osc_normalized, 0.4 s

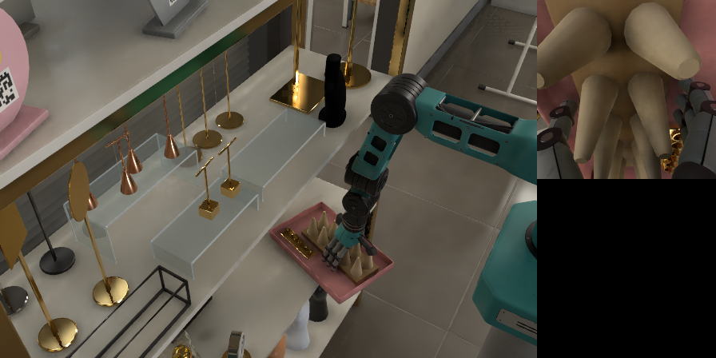R 490 -13 24, 11 -2 -99, 34 94 2, 100, tips 0 -58 122, 19 56 123, 0 56 123, -19 56 123. Camera 121 938 1196, 40 -62 -67, -84 -54 0

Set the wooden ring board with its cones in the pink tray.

[0.000, -0.001, 0.036, 0.000, 0.000, 0.000, -0.87, 0.000, 0.012, 0.002, 0.000, 0.000, 0.000, 0.000, 0.000, 0.000, 0.000, 0.000, 0.000]
